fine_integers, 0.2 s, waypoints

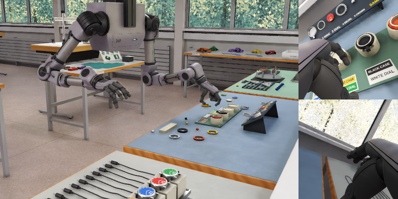R 363 -300 190, 61 13 -78, 79 -16 59, 96, tips 15 -12 123, 26 105 124, 5 106 125, -16 106 122, -40 102 103. L 422 337 61, 1 0 -100, -92 -38 0, 35, tips 15 -12 113, 24 -81 114, 5 -44 74, -11 -40 66, -27 -38 59. Base. Camera 1444 -1272 563, -66 71 -24, 73 68 1
36323,-30017,19001,20101,17953,8174,9600,1502,-1206,12306,2592,10543,12443,500,10634,12532,-1610,10620,12174,-3973,10203,10318,42225,33718,6066,-26109,17455,-104,3539,1476,-1215,11329,2393,-8127,11415,500,-4381,7396,-1130,-3993,6572,-2706,-3762,5894,0,0,0

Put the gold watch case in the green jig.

36344,-30021,19008,20096,17937,8168,9600,1499,-1201,12307,2591,10539,12445,500,10631,12533,-1610,10615,12175,-3972,10200,10320,35522,40368,5967,-29938,9400,56,3525,1484,-1205,11330,2361,-8140,11435,500,-4382,7406,-1157,-4069,6523,-2745,-3808,5848,0,3,-1
